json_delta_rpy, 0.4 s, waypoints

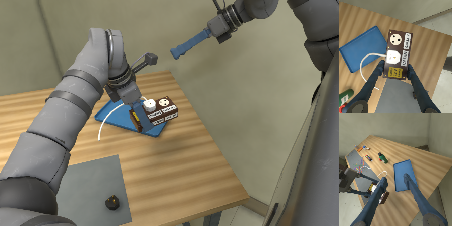R 478 -399 294, 73 32 -61, 21 -95 -24, 50. L 486 -203 164, -5 -33 -94, -87 48 -12, 64. Camera 124 215 624, 42 -65 -63, -84 -54 0

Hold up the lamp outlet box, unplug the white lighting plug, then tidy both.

{"right": {"position": {"x": 2.0, "y": 26.7, "z": 1.9}, "rotation": {"roll": -14.7, "pitch": -0.8, "yaw": 14.2}}, "left": {"position": {"x": 18.1, "y": -48.7, "z": 15.7}, "rotation": {"roll": -4.6, "pitch": -0.3, "yaw": 20.1}, "grip": 0.44}}
